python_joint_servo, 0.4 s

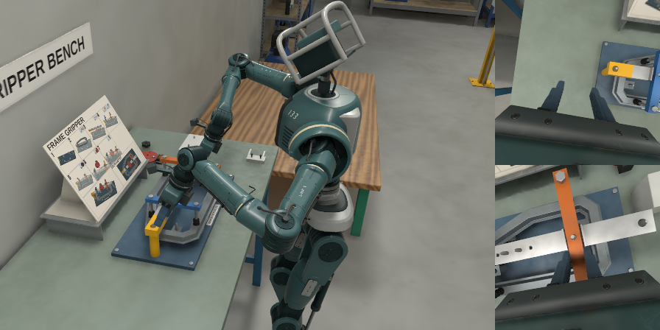R joints 98 39 -113 123 -119 74 101, 435 -144 149, 38 -7 -92, -18 -98 0, 25. L joints 61 68 -48 114 -111 90 24, 482 344 256, 40 3 -92, -22 -97 -13, 49. Torso joints 487. Base. Camera 259 1423 1086, 0 -86 -51, -100 -2 5
right.servo_j([1.708, 0.676, -1.979, 2.138, -2.073, 1.296, 1.758])
right.gripper.move(0.025)
left.servo_j([1.061, 1.190, -0.844, 1.984, -1.931, 1.571, 0.419])
left.gripper.move(0.049)
torso.move(0.487)
base.move(0.000, 0.000, 0.000)

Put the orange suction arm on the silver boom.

right.servo_j([1.705, 0.676, -1.980, 2.137, -2.075, 1.295, 1.758])
right.gripper.move(0.045)
